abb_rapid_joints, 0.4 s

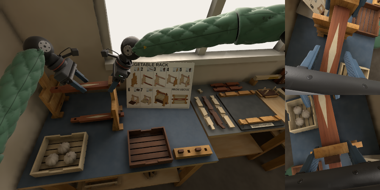R joints 116 -1 -119 76 -41 43 150, 825 327 280, 4 51 -86, 100 -8 0, 60. L joints 71 57 -51 85 105 -99 -64, 834 448 292, -3 -49 -87, -100 6 0, 58. Torso joints 642. Camera 327 294 711, 67 -17 -72, -22 -98 2
T_ROB_R: MoveAbsJ [115.7,-0.7,-118.9,75.7,-40.8,42.9,149.8], vmax, fine, tool0;
T_ROB_R: g_MoveTo 59.9;
T_ROB_L: MoveAbsJ [71.1,57.4,-51.2,85.0,104.8,-99.4,-64.3], vmax, fine, tool0;
T_ROB_L: g_MoveTo 58.1;
Set_torso [642.2];

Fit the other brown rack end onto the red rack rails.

T_ROB_R: MoveAbsJ [115.6,-0.7,-118.7,75.7,-40.7,43.2,149.5], vmax, fine, tool0;
T_ROB_R: g_MoveTo 49.9;
T_ROB_L: MoveAbsJ [72.3,57.4,-50.9,83.9,105.0,-101.0,-64.0], vmax, fine, tool0;
